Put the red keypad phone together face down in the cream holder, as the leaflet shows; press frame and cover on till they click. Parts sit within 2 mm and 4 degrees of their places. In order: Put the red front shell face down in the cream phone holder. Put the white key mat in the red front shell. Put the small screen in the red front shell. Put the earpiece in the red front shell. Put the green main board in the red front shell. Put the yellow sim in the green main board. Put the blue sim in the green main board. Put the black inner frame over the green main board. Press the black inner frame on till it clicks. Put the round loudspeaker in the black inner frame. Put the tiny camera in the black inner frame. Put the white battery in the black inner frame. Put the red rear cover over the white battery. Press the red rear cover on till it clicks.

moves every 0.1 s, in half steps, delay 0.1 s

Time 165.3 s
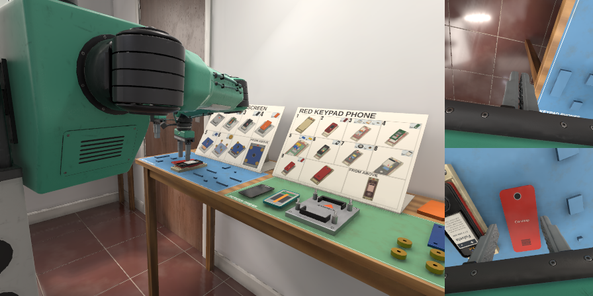C512 R459571523499600500443500583062e507500445 L417558572500600500572500431003e339502519

R496508499
R496508499
R496508499
R498506498
R500506498
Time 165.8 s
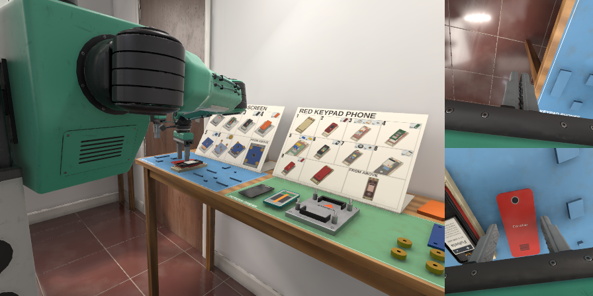C512 R458574524499600500444500583062e506501445 L417558572500600500572500431003e339502519

R500506498
R499504496
R501502496
hold
hold
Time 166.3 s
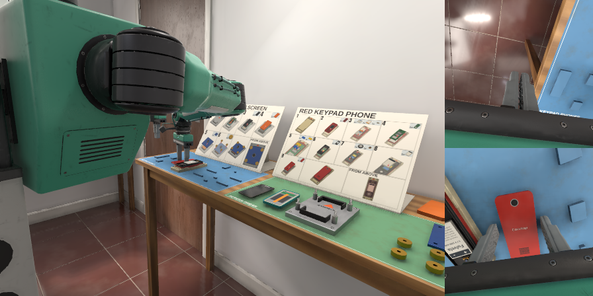C512 R458575524499600500443500583062e505503445 L417558572500600500572500431003e339502519

hold
R500498498500500500485
hold
hold
R499496496500500500496
R499488496500502500500
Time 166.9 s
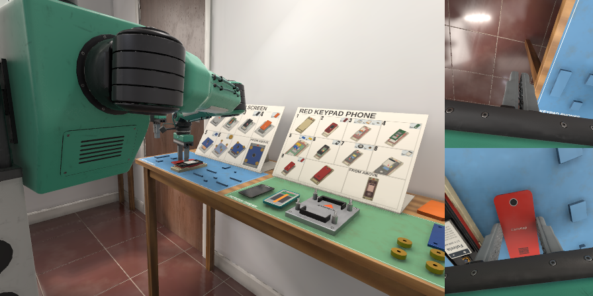C512 R458575524499600499444500583050e505503445 L417558572500600500572500431003e339502519

R501472496500506500500
R503464494500524500500
R503468494500552500500
R503476492500570500500
R504480490500576500500
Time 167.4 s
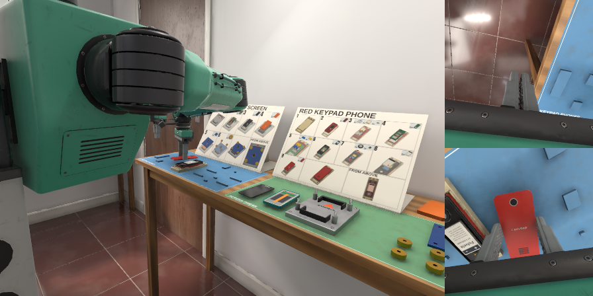C512 R458570523499600499461500592049e506499445 L417558572500600500572500431003e339502519

R504482488500578500500
R504484486500580500500
R506488487500580500500
R506490485500578500500
R506492485500578500500
